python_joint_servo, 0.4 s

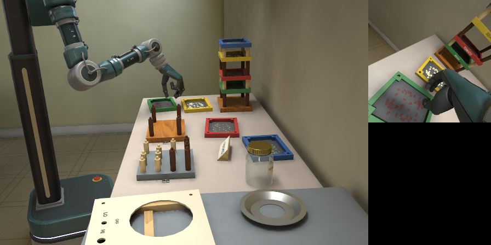R joints 6 20 -23 107 5 -79 34, 476 -132 58, -14 1 -99, 98 -12 -14, 24, tips 15 27 125, 24 66 125, 7 66 125, -10 40 66, -22 39 60. Torso joints 671. Base. Camera 55 -1616 469, 29 90 -33, 95 -32 -4
arm.servo_j([0.110, 0.354, -0.402, 1.864, 0.090, -1.387, 0.595])
arm.gripper.move(0.024)
arm.move_thumb(0.015, 0.027, 0.125)
arm.move_index(0.024, 0.066, 0.125)
arm.move_middle(0.007, 0.066, 0.125)
arm.move_ring(-0.010, 0.040, 0.066)
arm.move_little(-0.022, 0.039, 0.060)
torso.move(0.671)
base.move(0.000, 0.000, 0.000)

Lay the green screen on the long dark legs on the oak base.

arm.servo_j([0.148, 0.283, -0.438, 1.782, 0.024, -1.383, 0.638])
arm.move_thumb(0.015, 0.028, 0.125)
arm.move_little(-0.021, 0.039, 0.060)
